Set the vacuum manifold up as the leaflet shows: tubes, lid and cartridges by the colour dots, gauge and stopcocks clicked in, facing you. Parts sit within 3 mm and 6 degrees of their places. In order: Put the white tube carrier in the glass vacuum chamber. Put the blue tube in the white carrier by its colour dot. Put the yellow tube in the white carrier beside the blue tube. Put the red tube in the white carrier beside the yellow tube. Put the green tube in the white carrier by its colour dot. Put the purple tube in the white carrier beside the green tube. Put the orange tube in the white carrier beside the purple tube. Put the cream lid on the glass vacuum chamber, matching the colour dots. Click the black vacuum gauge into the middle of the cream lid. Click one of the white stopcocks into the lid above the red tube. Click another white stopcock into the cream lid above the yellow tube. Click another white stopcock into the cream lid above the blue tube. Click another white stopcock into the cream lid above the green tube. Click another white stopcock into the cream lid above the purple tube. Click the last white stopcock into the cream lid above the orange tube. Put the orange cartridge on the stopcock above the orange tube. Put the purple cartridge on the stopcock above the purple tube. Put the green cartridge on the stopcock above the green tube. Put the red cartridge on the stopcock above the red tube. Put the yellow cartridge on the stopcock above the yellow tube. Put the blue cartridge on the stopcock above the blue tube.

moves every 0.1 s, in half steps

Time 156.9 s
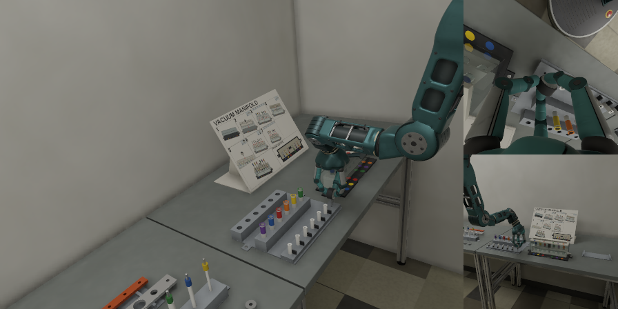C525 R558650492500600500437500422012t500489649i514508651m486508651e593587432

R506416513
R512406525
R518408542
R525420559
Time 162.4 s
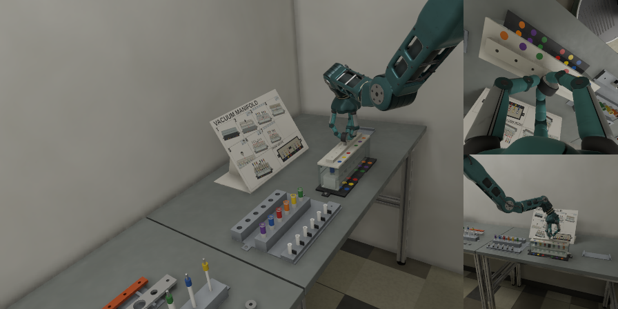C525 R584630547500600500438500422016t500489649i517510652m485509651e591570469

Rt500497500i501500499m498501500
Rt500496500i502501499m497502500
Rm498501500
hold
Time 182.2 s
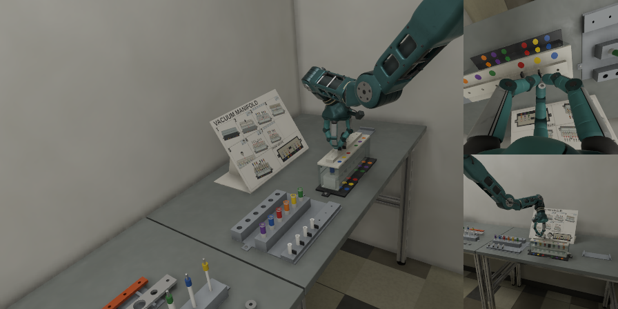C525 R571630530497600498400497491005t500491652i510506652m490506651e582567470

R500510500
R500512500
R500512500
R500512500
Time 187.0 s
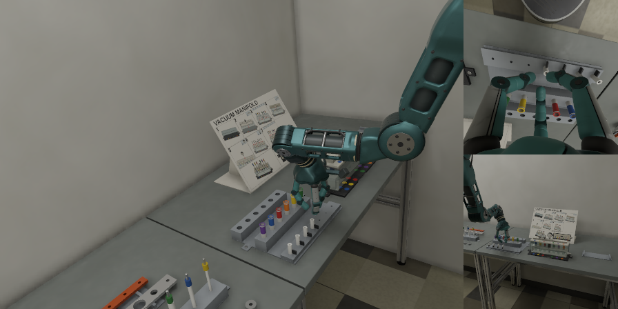C525 R536649466500600500414500449022t500481653i517510653m483510652e581584430

R489546479498522500500
R495538495500526500500
R500528502500530500500
R500518502500532500500
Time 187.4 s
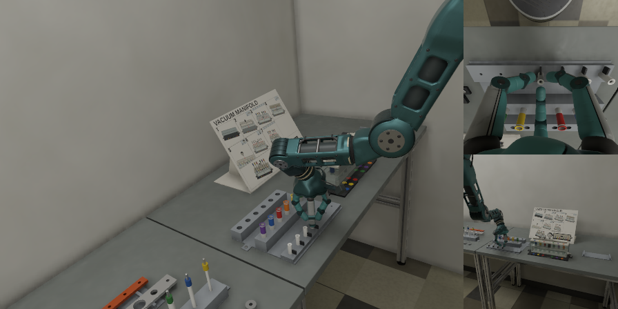C525 R535657465501600500405501467022t500481653i517510653m483510652e577582432

R500512500500528500500
R500508500500520500500
R500504500498510500500
R500502500
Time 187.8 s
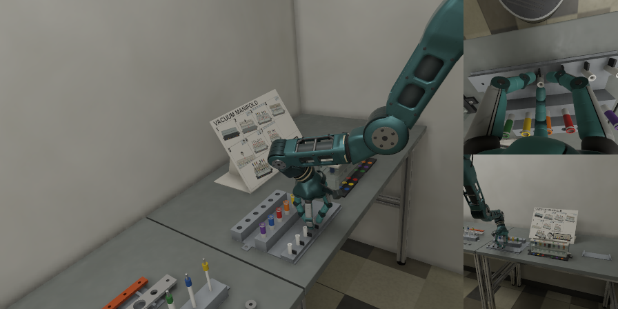C525 R535658465501600500402500479022t500481653i517510653m483510652e575581434

hold
R500500500500500500500
R500500500
hold
Rt500503500i497498500m502499500
Rt500505500i495497500m504498500
Rt500505500
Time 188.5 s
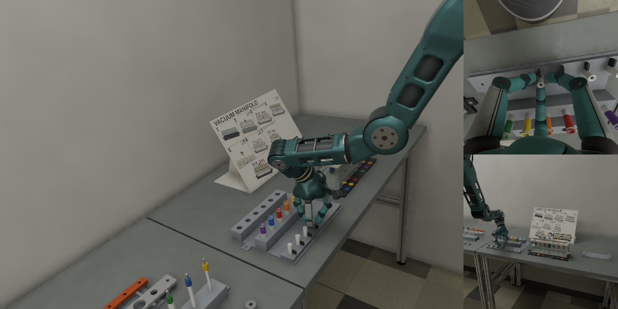C525 R535658465501600499402500479018t500483653i515509653m484509652e574581434

Rt500505500i495497500m504498500
Rt500505500i495497500m504498500
Rt500505500i495497500m504498500
Rt500501500i499499499m504498500
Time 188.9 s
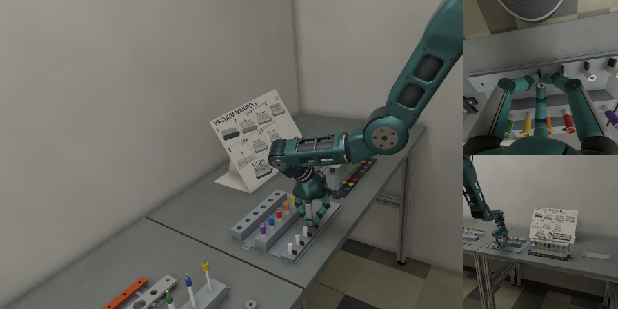C525 R535658465501600499402500479009t500488653i511506654m488507653e574581434

Rt500504498i494497497m504498498
Rt500509495i488493492m510494494
Rt500512493i484491490m514492491
Rt500509495i487492492m511494493
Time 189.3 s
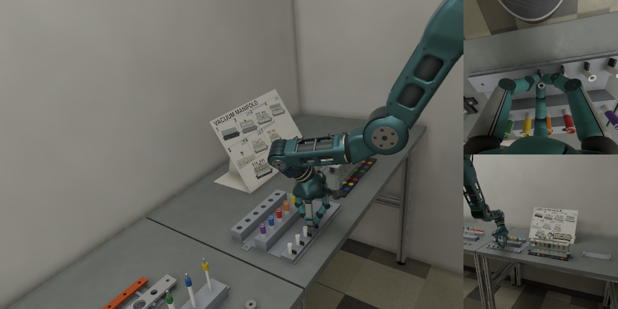C525 R535658465501600499402500479006t500489652i510506653m489506652e574581434

R500498500500496500500
R500496500500492500500
R500492500500484502500
R500490500500478500500
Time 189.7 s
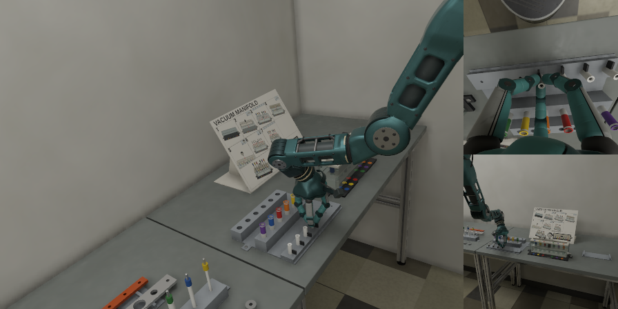C525 R535657465500600499404500473006t500490652i510506653m489506652e576582433

R500486500502470500500
R500482502502466500500
R502466500500466500500
R503448504500470500500
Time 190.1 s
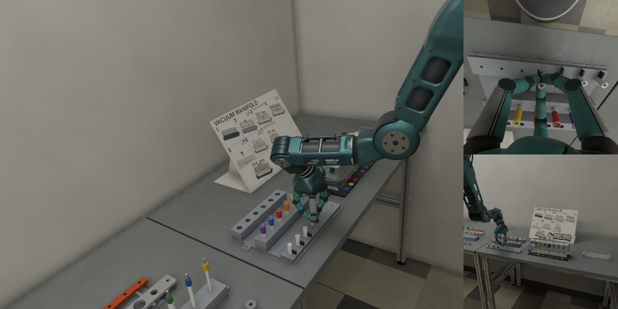C525 R535653465501600500412500452006t500490652i510506653m489506652e579583430

R511440523500478500500
R521442545500486500500t500510495i486492492m512493493
R532448568t500511494i484491490m514492491
R541452583500502500500t500512493i483490489m515491490
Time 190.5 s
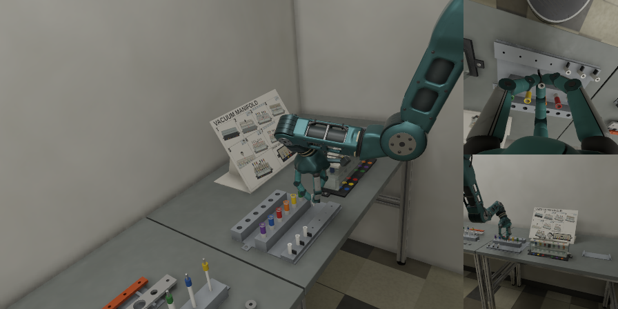C525 R540640474500600500419500442006t500490652i510506653m489506652e583584431

R544452590500508500500t500510495i485492491m513493492
R544454590502512500500t500511494i484491490m514492491
R544456590502514500500t500512494i483490489m515492491
R542458591502516500500
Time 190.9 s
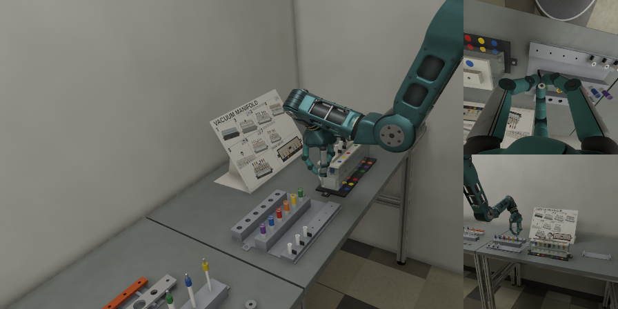C525 R550631493500600500414500448006t500490652i510506653m489506652e583583440

R542458593500518500500t500510495i485491491m513493492
R544462592500522500500t500508496i488493493m511494494
R544470592502526500500m511494494
R544480589502528500500m511494494
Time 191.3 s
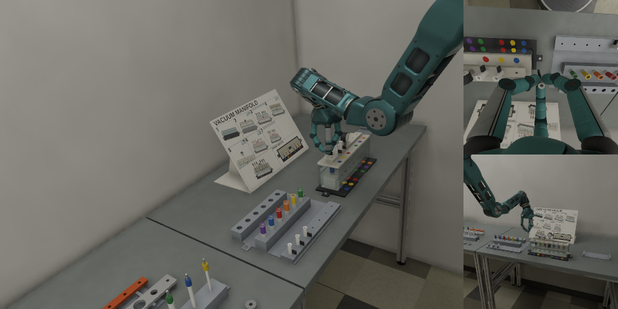C525 R559623512499600500407499463006t500490652i510506653m489506652e581577453

R535500570502526500500m511494494
R523520547502522500500t500509495i486492492m513493493
R509526523502514500500t500511494i484491490m514492491
R503522506500508500500t500512494i483490489m516491490
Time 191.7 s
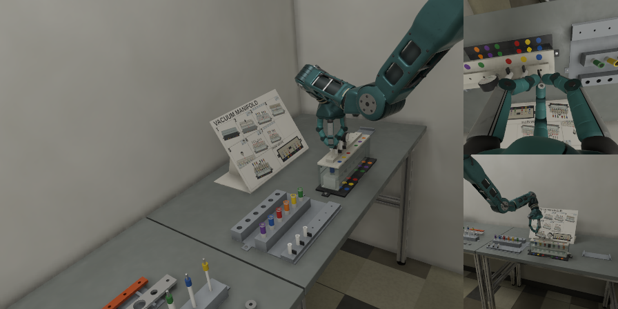C525 R565625523499600500403499477006t500490652i510506653m489506652e581572462

R500514500t500510495i485492491m513493492
R500508498t500508496i488493493m511494494
Rm511494494
Rm511494494
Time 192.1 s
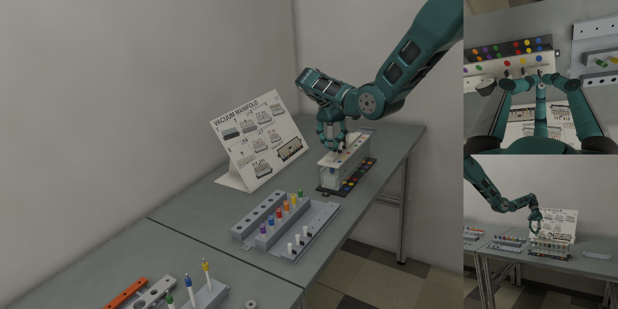C525 R565627523499600500402499479006t500490652i510506653m489506652e581572462

Rm511494494
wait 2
R500502500498504500500
R502506500492514501500
R502508502492516501500
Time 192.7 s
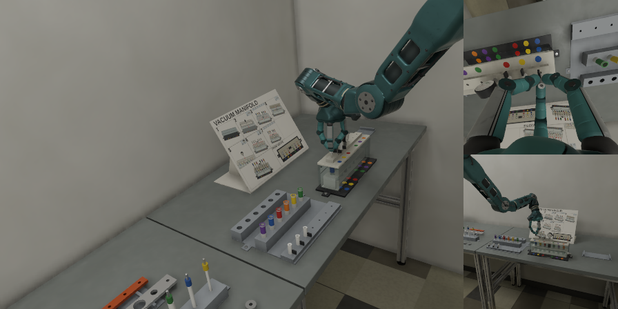C525 R565628523499600499402499481006t500490652i510506653m489506652e581571464

R500510502
R500512500498502502500
R500512498
R500510500
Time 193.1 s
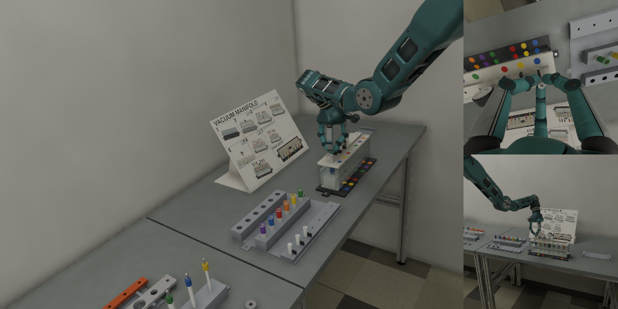C525 R565630523497600496401497487006t500490652i510506653m489506652e581570465

R500510500
R500512500
R500512500
R500512500i487493492m512494493
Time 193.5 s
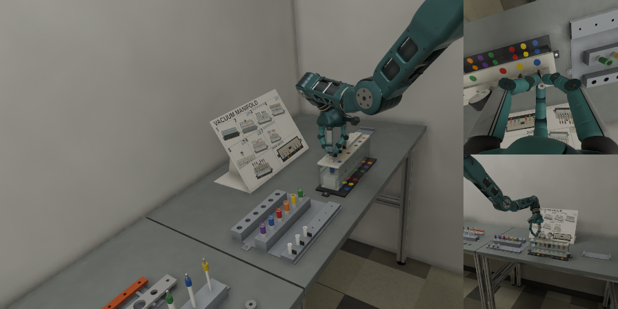C525 R565632523497600496401497487006t500490652i510506652m489506652e581570466

R500516500t500510495i485492491m514493492
R500520500t500511494i484491490m515492491
R500522500t500512494i483491490m515492491
R500524500
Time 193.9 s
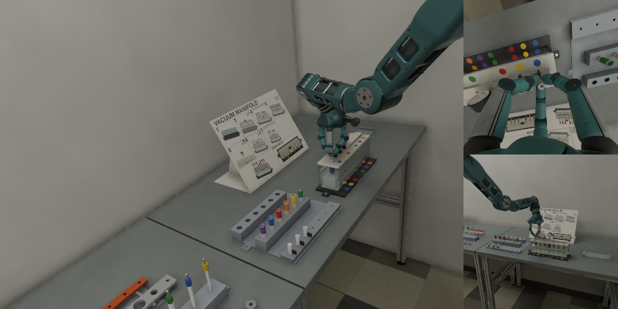C525 R565633523497600496401497487005t500490652i509505652m490506651e580569466

R500526500
R499502504
R498502502
hold
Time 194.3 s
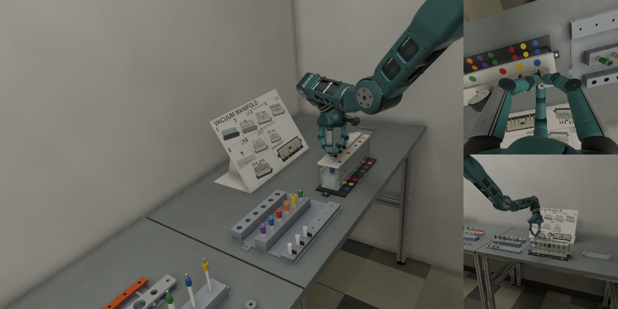C525 R565633523497600496401497487006t500490652i510506652m490506651e580570466

hold
hold
hold
R500500500t500508496i489493494m510494495
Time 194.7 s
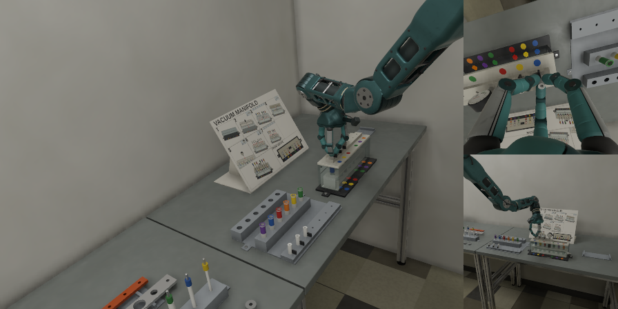C525 R565633523497600496401497487006t500490652i510506652m490506651e580570466

R500496500t500502499i497498499m502499499
R500500500t500499500i501500500m499500500
R500502500t500499500i501501500
Rt500498499i501501499m499501499
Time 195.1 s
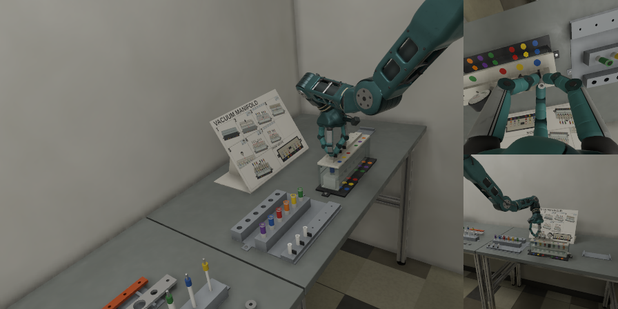C525 R565632523498600496401497487009t500488652i511506653m488507652e581570465

Rt500498499i502501499m498501499
Rt500493500i506503500m494503500
Rm494504501
Rm496502501
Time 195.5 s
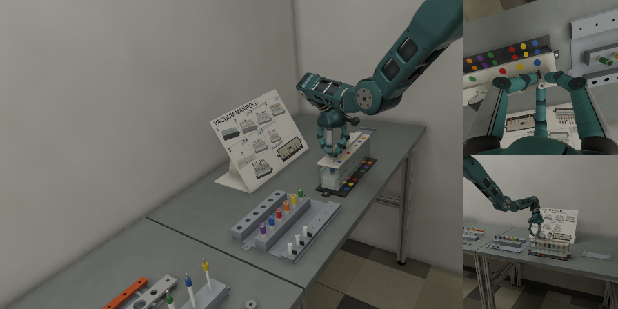C525 R565633523497600496401497487020t500482652i515509652m483510651e581570465

Rm500500501
hold
R500490500
R498478500
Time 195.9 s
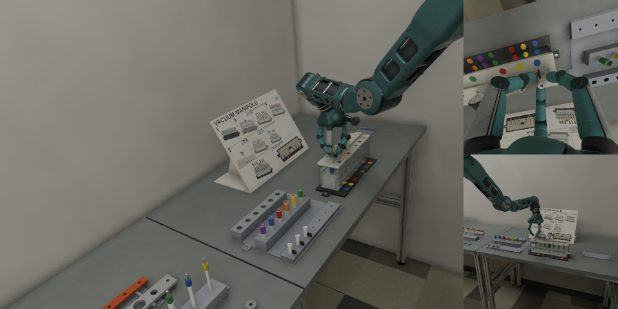C525 R565632523497600496401497487022t500481652i517510653m483510652e581570465

R498464498500496500500
R497456492500490498500
R491464481500482498500
R483480468500476500500
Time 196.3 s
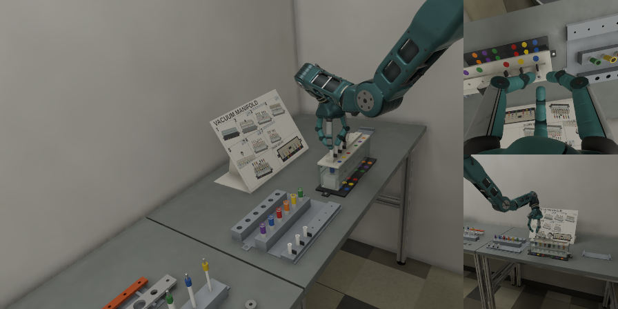C525 R564624521498600496402498480022t500481652i517510653m483510652e580571463

R472496446502472500500
R463508427502470500500
R457520417502470500500
R455528414502474500500
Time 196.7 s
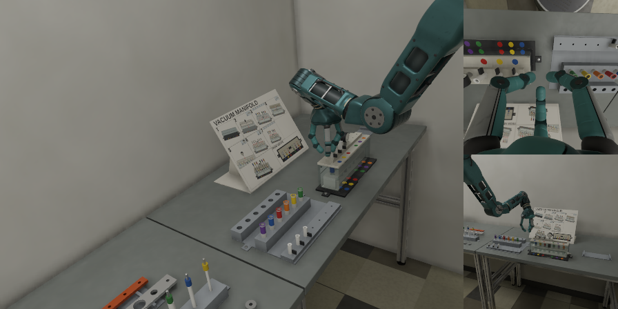C525 R557625507499600497408498460022t500481652i517510653m483510652e581578451

R454532412500476500500
R454534412500480500500
R454536412500482500500
R454538412500482500500
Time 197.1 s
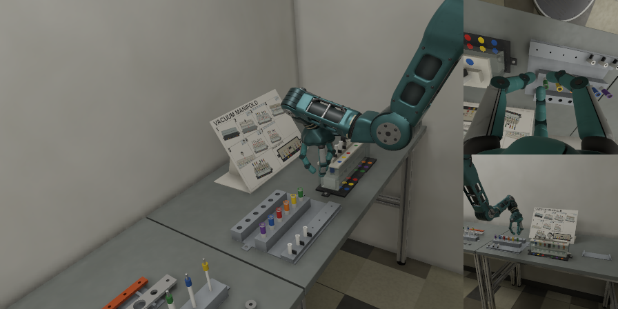C525 R546632489501600498416500446022t500481652i517510653m483510652e582583439

R455540414500484502500
R455540414502486502500
R457540413502486500500
R457542415500484500500
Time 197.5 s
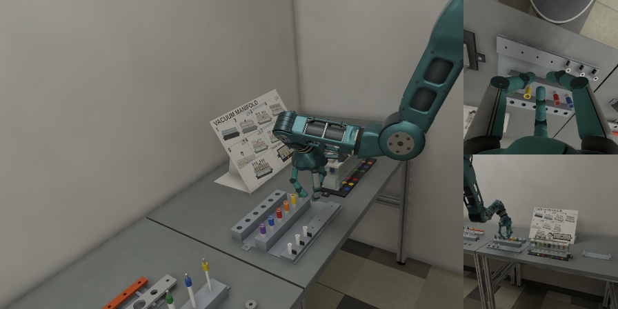C525 R538640473501600500422500438022t500481652i517510653m483510652e582584430

R460546423500484502500
R466548436500484502500
R480552461498488500500
R492552485
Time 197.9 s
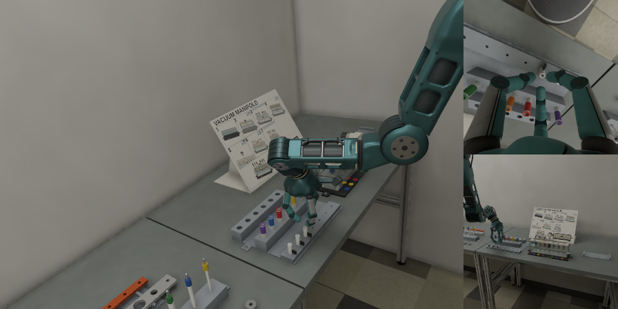C525 R529650458501600501430501429022t500481652i517510653m483510652e579584426

R498540498
R500524500
R500512500
R500506500
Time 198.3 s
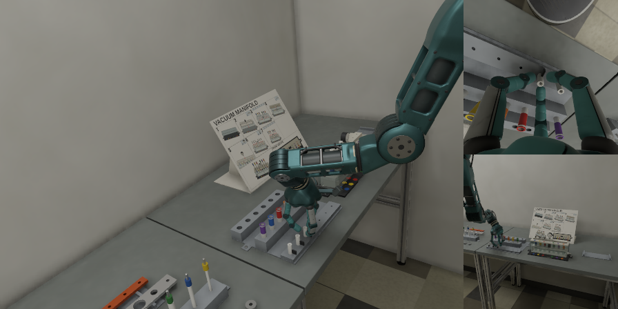C525 R529657457501600500430500428022t500481652i517510653m483510652e578583426

R500502500
hold
hold
Rt500504500i495497499m504498500
hold
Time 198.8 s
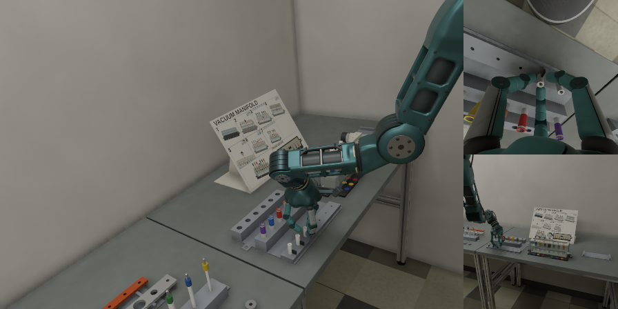C525 R529658457500600500430500428018t500483652i515509652m485509653e578583426

Rt500504500i495497500m504498500
Rt500504500i496498500m504497500
Rt500504500i496498500m504497500
Rt500504500i496497500m505497500
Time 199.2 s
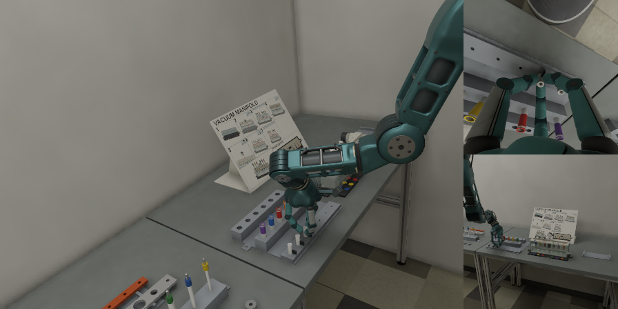C525 R529658457500600500430500428009t500487653i511506653m489506653e578583426

Rt500501500i499499500m502499499
Rt500505497i493496496m507496495
Rt500509494i487493491m513492491
Rt500513493i484491489m517490489
R500496500t500512494
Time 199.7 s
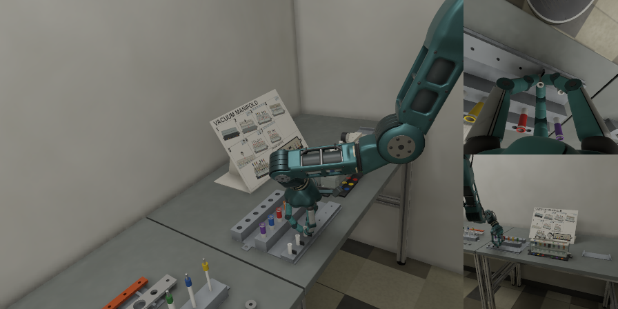C525 R529658457500600500430500428006t500488651i509505652m490506652e578583426

R500486500i486492491
R500468500t500511495
R500450502
R508444513
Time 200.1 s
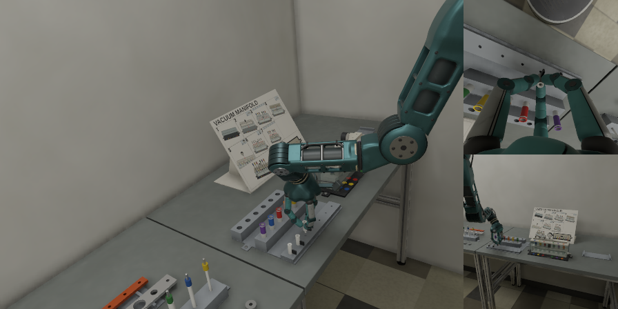C525 R529651457500600500430500428006t500489652i509505652m490506652e579584426

R519448534
R532454554
R543456570
R549458582
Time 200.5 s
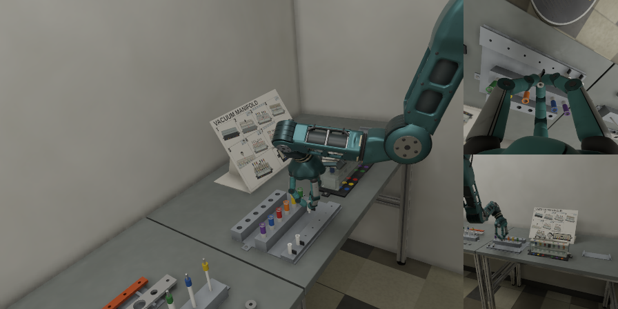C525 R535641467500600500430500428006t500489652i509505652m490506652e584585428

R551458585
R549460586502500500500
R549460584
R549460584
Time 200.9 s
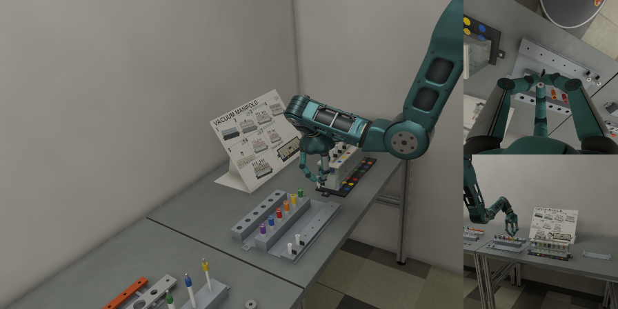C525 R546632485500600500430500428006t500489652i509505652m490506652e586585433

R551460583
R551462585
R549462586
R549462586
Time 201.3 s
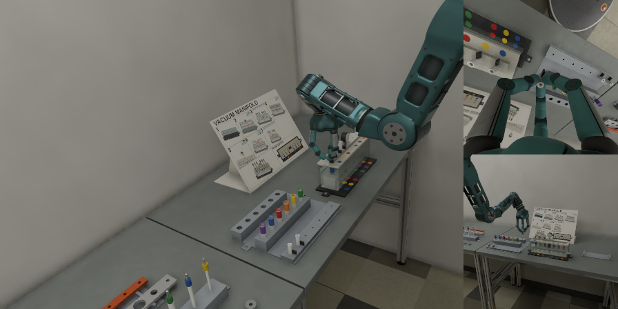C525 R558624503500600500430500428006t500489652i509505652m490506652e587583442

R551464585
R551466585
R551466585
R552468587
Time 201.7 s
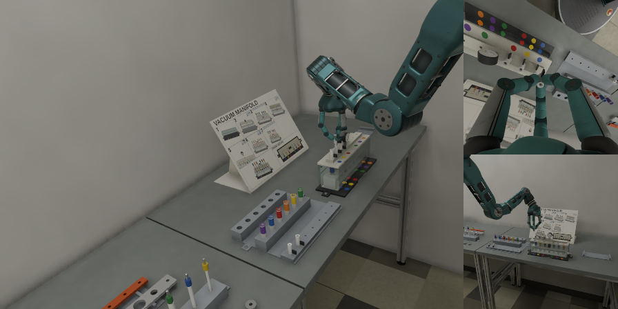C525 R569616521500600500430500428006t500489652i509505652m490506652e587579453

R552472587
R552478587
R554486589
R549502582
